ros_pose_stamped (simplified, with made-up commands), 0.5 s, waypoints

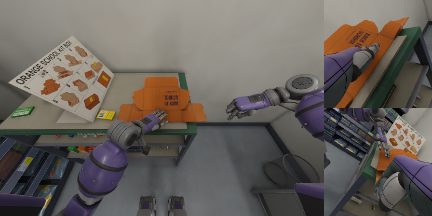R 387 -312 974, 2 17 -98, 8 98 18, 0, tips 22 46 80, 17 52 126, 6 44 74, -10 40 67. L 364 38 896, 12 -6 -99, -83 54 -13, 30, tips 56 -104 74, 27 -143 97, 4 -153 102, -17 -143 99. Base. Head 0 52. Camera 122 0 1384, 62 0 -79, 0 -100 0
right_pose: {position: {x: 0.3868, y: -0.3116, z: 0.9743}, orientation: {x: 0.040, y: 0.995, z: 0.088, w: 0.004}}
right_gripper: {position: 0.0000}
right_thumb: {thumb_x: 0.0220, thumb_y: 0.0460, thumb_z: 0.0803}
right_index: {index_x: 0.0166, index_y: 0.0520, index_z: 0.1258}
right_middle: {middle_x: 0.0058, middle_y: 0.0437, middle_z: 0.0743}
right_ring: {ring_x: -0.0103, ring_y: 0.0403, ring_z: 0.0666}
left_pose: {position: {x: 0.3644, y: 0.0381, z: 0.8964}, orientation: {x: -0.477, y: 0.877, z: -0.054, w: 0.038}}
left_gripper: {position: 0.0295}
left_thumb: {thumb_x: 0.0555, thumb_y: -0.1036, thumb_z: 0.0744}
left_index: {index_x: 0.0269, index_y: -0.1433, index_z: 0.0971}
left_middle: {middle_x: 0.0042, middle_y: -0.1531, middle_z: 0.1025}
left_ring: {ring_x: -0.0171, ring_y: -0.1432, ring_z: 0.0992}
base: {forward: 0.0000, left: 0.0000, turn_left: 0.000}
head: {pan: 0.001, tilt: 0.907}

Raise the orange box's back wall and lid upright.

right_pose: {position: {x: 0.3878, y: -0.3116, z: 0.9743}, orientation: {x: 0.040, y: 0.995, z: 0.088, w: 0.004}}
right_thumb: {thumb_x: 0.0209, thumb_y: 0.0442, thumb_z: 0.0802}
right_index: {index_x: 0.0174, index_y: 0.0465, index_z: 0.1242}
right_middle: {middle_x: 0.0058, middle_y: 0.0436, middle_z: 0.0741}
right_ring: {ring_x: -0.0102, ring_y: 0.0403, ring_z: 0.0659}
left_pose: {position: {x: 0.3620, y: 0.0399, z: 0.8866}, orientation: {x: -0.478, y: 0.878, z: -0.030, w: 0.017}}
left_gripper: {position: 0.0147}
left_thumb: {thumb_x: 0.0552, thumb_y: -0.1041, thumb_z: 0.0745}
left_index: {index_x: 0.0270, index_y: -0.1434, index_z: 0.0970}
left_middle: {middle_x: 0.0035, middle_y: -0.1435, middle_z: 0.1120}
left_ring: {ring_x: -0.0171, ring_y: -0.1352, ring_z: 0.1072}
base: {forward: -0.0002, left: 0.0000, turn_left: 0.000}
head: {pan: 0.003, tilt: 0.905}
